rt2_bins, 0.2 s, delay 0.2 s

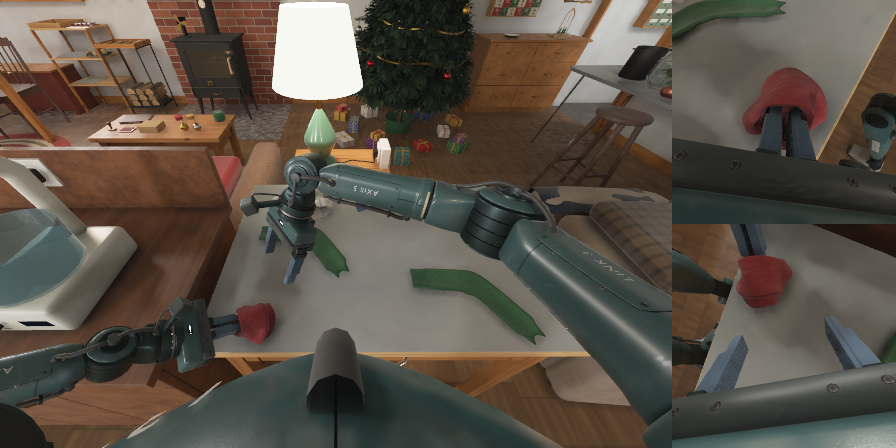R 423 120 892, -24 34 -91, 82 58 0, 85. L 335 199 800, 47 -69 -55, -88 -43 -21, 6. Base. Head 0 45. Camera 110 0 1319, 71 0 -71, 0 -100 0

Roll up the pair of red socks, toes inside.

0 126 135 118 131 130 128 58 134 132 126 128 128 128 246 128 128 128 128 128
